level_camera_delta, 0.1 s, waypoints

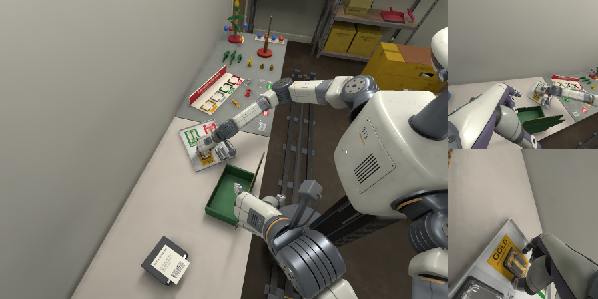R -87 885 625, -15 93 34, -91 0 -41, 34, tips 15 13 124, 15 80 125, 6 44 74, -10 40 66, -21 39 60. L 93 479 218, 29 69 66, 94 -10 -32, 72, tips 15 12 123, 15 -106 124, 6 -43 74, -10 -40 66, -22 -39 60. Base. Camera 909, 2 81 59, 100 -2 0

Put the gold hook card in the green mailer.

R500504500500500500501t500500500i500500500m500500500r500500500l500500500 L500500499500500500499t500500500i500500500m500500500r500500500l500500501 B500500500
